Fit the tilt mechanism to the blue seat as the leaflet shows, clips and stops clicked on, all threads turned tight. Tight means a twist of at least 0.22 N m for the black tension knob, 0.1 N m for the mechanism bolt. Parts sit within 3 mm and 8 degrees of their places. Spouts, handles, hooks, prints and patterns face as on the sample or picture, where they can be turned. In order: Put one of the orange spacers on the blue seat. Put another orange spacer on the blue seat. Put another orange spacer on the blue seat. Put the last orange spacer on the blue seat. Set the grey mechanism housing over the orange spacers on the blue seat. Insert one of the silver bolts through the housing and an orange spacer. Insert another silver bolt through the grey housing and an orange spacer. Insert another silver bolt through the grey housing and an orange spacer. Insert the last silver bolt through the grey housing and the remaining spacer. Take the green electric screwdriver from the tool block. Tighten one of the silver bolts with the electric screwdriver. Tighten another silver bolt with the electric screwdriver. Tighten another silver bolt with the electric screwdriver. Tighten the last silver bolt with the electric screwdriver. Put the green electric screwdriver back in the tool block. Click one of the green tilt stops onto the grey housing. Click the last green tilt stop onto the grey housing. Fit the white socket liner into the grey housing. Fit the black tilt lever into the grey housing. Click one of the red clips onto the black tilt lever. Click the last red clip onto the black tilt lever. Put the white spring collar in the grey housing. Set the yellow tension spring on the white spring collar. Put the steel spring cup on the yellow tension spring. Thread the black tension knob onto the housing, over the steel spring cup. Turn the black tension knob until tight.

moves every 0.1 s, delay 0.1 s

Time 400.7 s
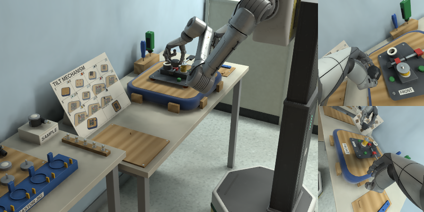C528 R585732849500600500402500480026t515529634i526572636m507572635r489543571e689663888 L519724795500600500594500467041t514479634i525422635m506423635r489454560e543709703

L525487538t501479495e506497546
L521492531t501479495e507496536
L514499520501500500500t500479495e506498522
L508505510t500479495e504500510
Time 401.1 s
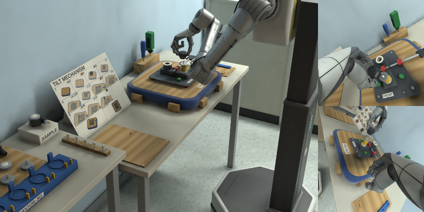C528 R585732850500600499402500480026t515529634i526572636m507572635r489543571e689664888 L529720811500600499595500468041t514479634i525422635m506423635r489454560e546708722

L503508503t500479495
L501509500t500479495
L500506498t500479495
Lt500479495
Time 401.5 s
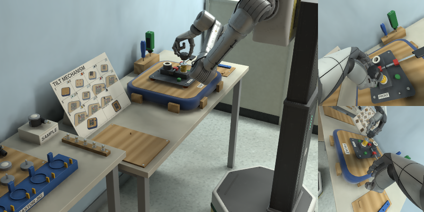C528 R585732849500600500402500480026t515529634i526572636m507572635r489543571e689664888 L530723813500600500595500468041t514479634i525422635m506423635r489454560e548709724

Lt500479495
Lt500479495m501510497
Lt500479495
Lt500479495
L500499498t500479495
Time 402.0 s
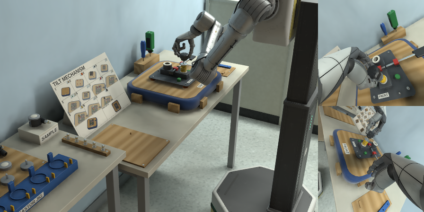C528 R585732849500600499402500480026t515529634i526572636m507572635r489543571e689664888 L530724812500600500595500468041t514479634i525422635m507423635r489454560e548709724

L500499497t500479495
Lt500479495
Lt500479495
Lt500479495
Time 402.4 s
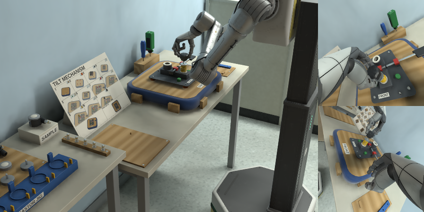C528 R585732849500600499402500480026t515529634i526572636m507572635r489543571e689664888 L530724812500600500595500468041t514479634i525422635m507423635r489454560e548709723

Lt500479495
Lt500479495
Lt500479495
Lt500479495
Lt500479495
Lt500479495
Lt500479495
L500500499t500479495
L500502499t500479495
L501503498t500479495
L501503498t500479495
L500503499t500479495
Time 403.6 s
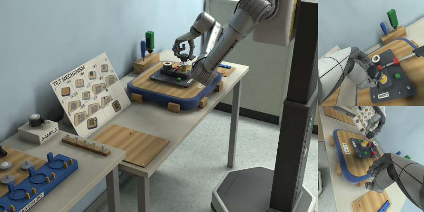C528 R585732849500600499402500480026t515529634i526572636m507572635r489543571e689664888 L530725812500600500595500468041t514479634i525422635m507423635r489454560e548710723

L500503499t500479495
L500504498t500479495
L500504498t500479495m499510497
L501504499t500479495
